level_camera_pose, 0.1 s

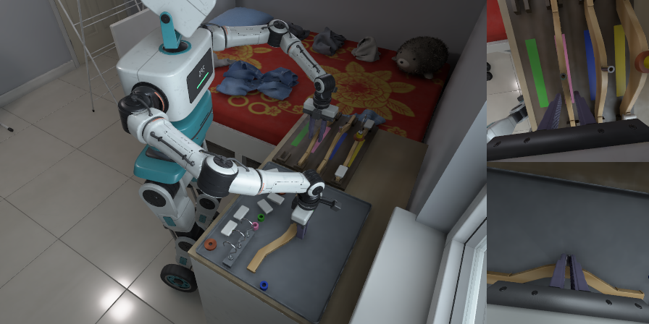R 183 976 638, 0 100 0, -54 0 -84, 11. L 291 921 1077, 1 100 0, 84 -1 -54, 32. Base. Camera 1772, -1 70 71, 100 2 0
R546744409500600500446500416011 L573730519501600500584499446032 B500500500

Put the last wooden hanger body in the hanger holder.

R546742411502600500449501414000 L573728519499600500585501447032
